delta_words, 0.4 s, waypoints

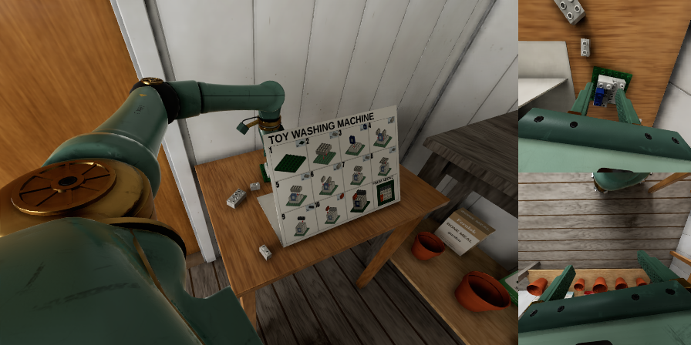R 400 331 -81, 0 100 0, -57 0 82, 110. L 30 448 574, 1 100 1, -17 -1 99, 40. Base. Head 55 42. Camera 1296, 0 67 74, 100 0 0

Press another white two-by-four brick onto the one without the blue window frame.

R right 0 L left 49 up 7 near 55 cw 20 open 41 B500500500
